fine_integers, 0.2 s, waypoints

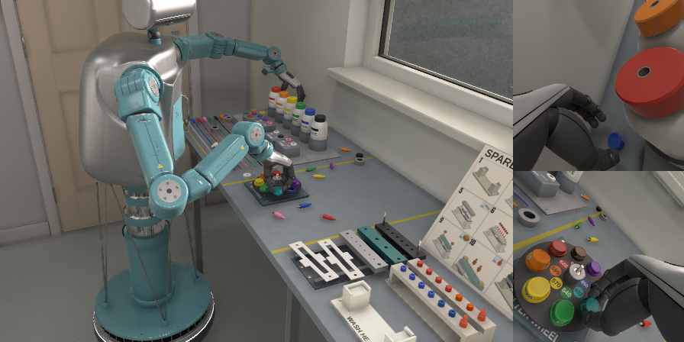R 461 -206 44, 0 0 -100, 90 43 1, 18, tips 16 30 124, 23 63 125, 6 63 125. L 554 583 46, 0 0 -100, -94 34 0, 44, tips 15 -17 124, 24 -76 125, 7 -77 125. Base. Camera 388 -1457 725, 1 89 -45, 100 0 1
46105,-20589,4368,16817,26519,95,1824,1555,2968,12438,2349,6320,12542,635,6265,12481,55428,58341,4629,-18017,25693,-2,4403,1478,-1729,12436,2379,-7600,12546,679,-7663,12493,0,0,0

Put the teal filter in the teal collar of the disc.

46024,-20604,4355,17448,26127,-9,2073,1561,2862,12438,2366,6423,12544,640,6379,12483,55529,58287,4522,-18017,25696,2,4438,1478,-1733,12445,2376,-7606,12544,682,-7658,12497,13,-19,-1
